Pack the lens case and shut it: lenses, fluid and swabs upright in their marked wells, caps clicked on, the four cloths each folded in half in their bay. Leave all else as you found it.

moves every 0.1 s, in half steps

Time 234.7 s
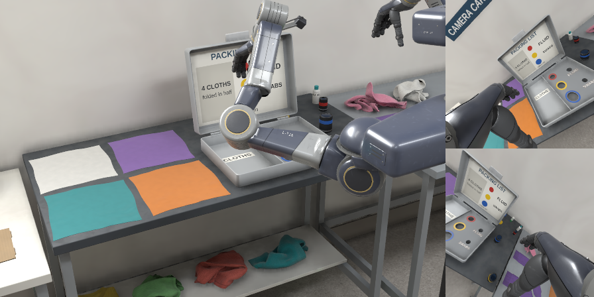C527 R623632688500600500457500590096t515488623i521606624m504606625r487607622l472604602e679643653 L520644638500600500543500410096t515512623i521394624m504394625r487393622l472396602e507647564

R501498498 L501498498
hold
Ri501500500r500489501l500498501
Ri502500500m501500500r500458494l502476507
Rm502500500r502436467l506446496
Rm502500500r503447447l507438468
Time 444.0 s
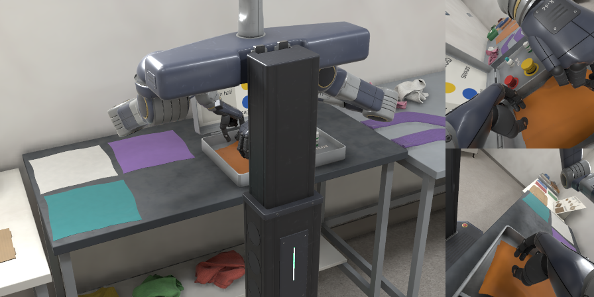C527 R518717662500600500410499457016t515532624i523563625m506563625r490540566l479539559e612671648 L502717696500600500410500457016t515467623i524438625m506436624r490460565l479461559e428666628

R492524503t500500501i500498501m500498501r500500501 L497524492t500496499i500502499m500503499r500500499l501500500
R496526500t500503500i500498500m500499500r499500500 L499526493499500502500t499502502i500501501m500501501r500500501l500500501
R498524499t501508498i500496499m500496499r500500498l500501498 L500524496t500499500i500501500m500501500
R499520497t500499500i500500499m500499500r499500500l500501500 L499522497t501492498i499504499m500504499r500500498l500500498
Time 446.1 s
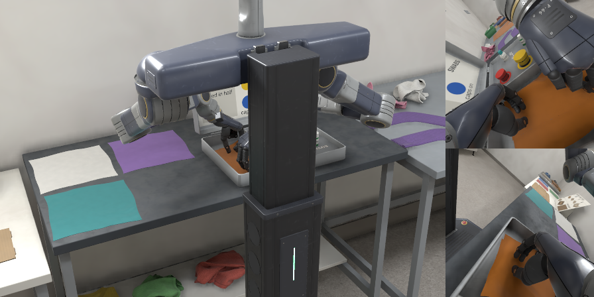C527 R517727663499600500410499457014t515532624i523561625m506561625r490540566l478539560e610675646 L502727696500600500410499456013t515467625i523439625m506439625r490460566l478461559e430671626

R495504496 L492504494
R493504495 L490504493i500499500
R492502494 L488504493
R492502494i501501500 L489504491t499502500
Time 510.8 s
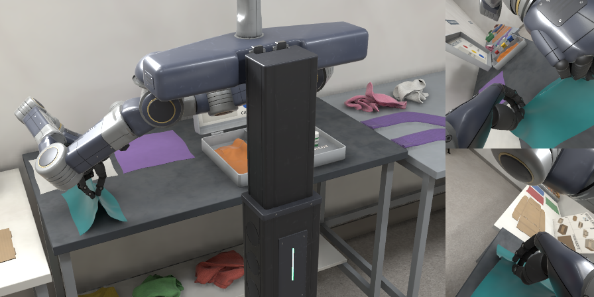C527 R403709598501600499407500463000t516534624i523550624m506547625r490543556l478542551e495662648 L388709635502600501407502462000t517449620i524438625m505439623r490457556l478458551e397668562

R506464500e496480509 L503464499
R509466504 L506464502499498502500
R515464506500498500500 L509464504
R518464510 L513464505
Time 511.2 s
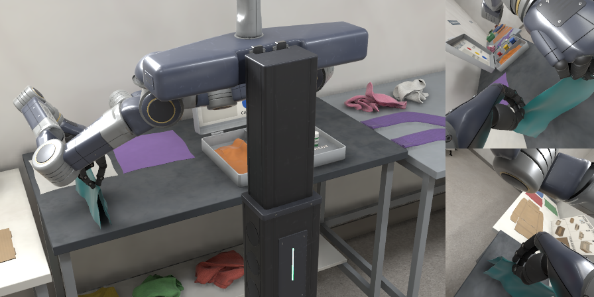C527 R405701599501600500408500461000t516534624i523550624m506547625r490543556l478542551e495658651 L389702636501600500408501461000t517449620i524438625m505439623r490457556l478458551e395666562

R521466511 L516464509
R522472514 L519468510499498502500
R524478515502498501500 L521474511
R525482513 L521480511
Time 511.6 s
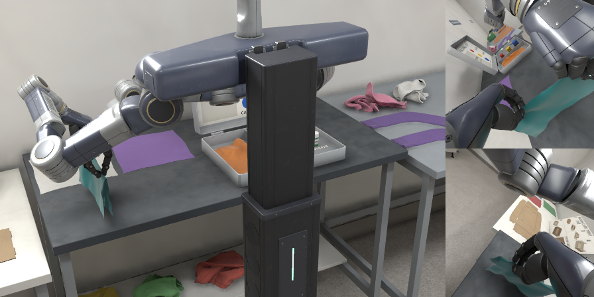C527 R409695602500600500408500461000t516534624i523550624m506547625r490543556l478542551e497657655 L392695638500600500408500461000t517449620i524438625m505439623r490457556l478458551e394664564

R525488513500498500500 L521484511500498500500
R525490513 L521486513e496492505
R525488513500498500500 L522488514
R527490514e515496521 L525488513502498501500
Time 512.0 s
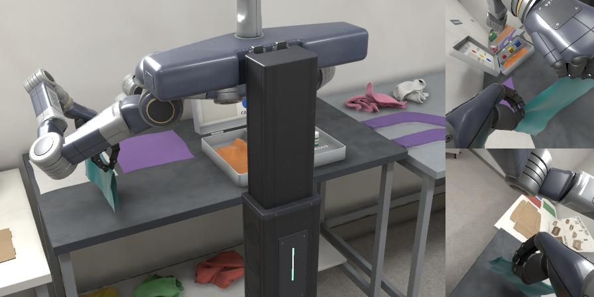C527 R414692605500600500409500459000t516534624i523550624m506547625r490543556l478542551e500658660 L396692641500600500408500460000t517449620i524438625m505439623r490457556l478458551e393663565

R529490514500498500500 L527488514
R530490517 L527490514500498500500
R531492515501498498500 L528492516
R532492516 L530492517
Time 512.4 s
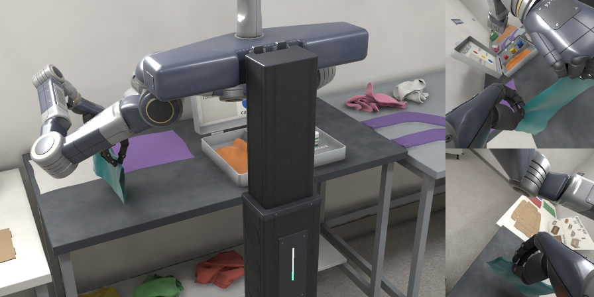C527 R420690609500600500409500458000t516534624i523550624m506547625r490543556l478542551e505658664 L402690645500600500409500458000t517449620i524438625m505439623r490457556l478458551e393663567

R532492516498498499500 L532492516500498500500
R533494518 L534492517
R535494519500498500500 L535492519
R537494520 L535494519500498500500
